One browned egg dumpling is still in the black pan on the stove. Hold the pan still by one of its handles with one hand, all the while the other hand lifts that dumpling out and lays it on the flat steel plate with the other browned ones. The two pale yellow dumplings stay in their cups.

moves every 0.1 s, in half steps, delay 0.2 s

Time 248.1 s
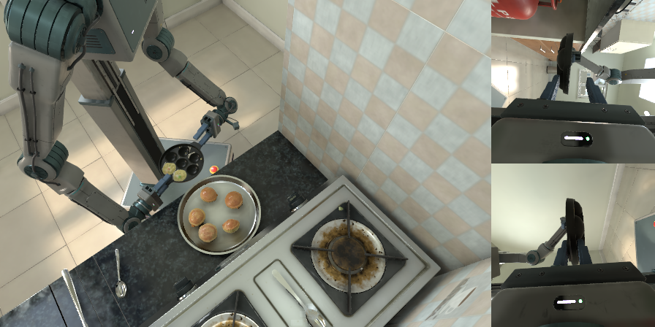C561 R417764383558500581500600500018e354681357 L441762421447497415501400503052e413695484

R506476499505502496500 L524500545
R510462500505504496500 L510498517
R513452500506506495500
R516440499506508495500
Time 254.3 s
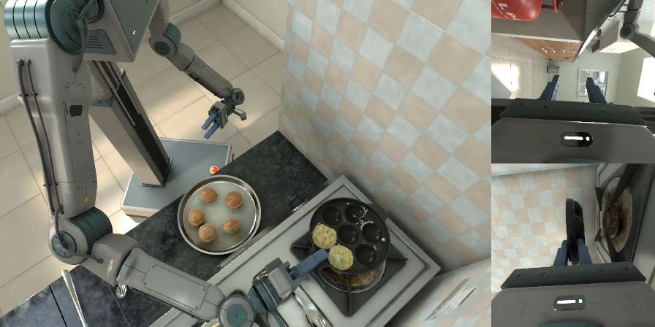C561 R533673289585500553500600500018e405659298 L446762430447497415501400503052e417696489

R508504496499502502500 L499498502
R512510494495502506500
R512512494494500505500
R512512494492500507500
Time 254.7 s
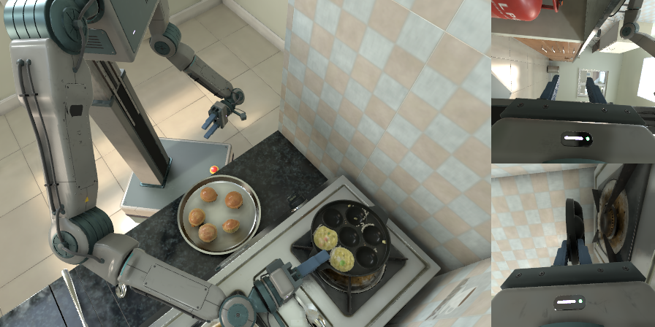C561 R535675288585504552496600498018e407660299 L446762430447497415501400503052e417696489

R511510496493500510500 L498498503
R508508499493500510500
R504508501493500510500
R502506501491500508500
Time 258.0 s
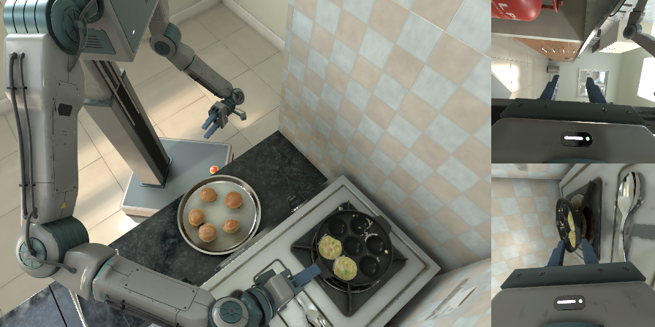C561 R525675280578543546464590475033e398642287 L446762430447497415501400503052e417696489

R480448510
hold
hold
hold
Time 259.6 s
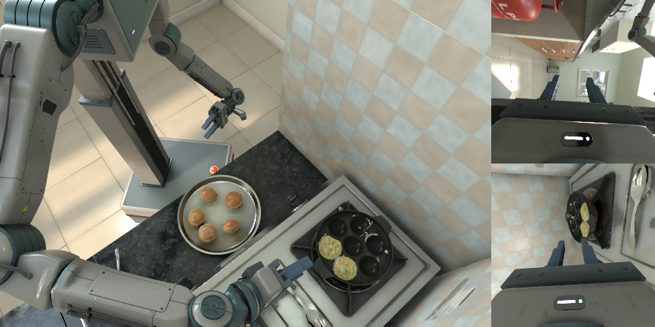C561 R521665282577543546464590475033e392628281 L446762430447497415501400503052e417696489

hold
hold
hold
hold
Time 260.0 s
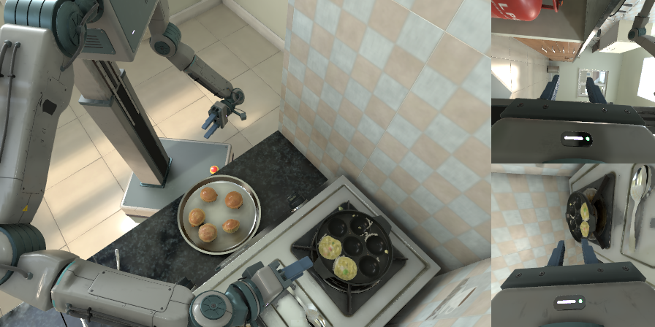C561 R521665282577543546464590475033e392628281 L446762430447497415501400503052e417696489

done
